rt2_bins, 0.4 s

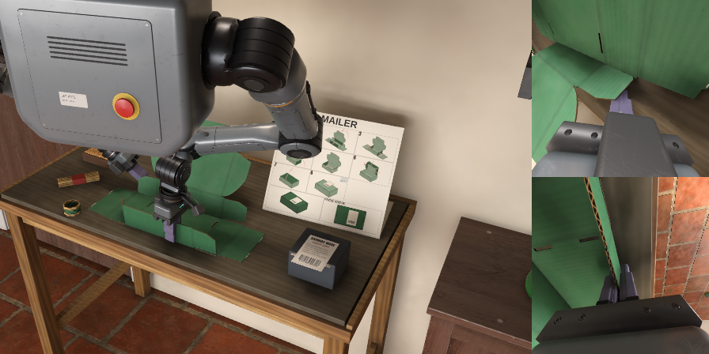R 234 32 37, 4 10 -99, -97 22 -2, 7. L 456 199 41, 9 -67 -73, 36 71 -61, 0. Base. Camera -844 -468 927, 83 19 -52, 24 -97 2

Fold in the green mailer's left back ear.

0 128 128 128 128 128 128 253 89 130 131 153 132 158 255 128 128 128
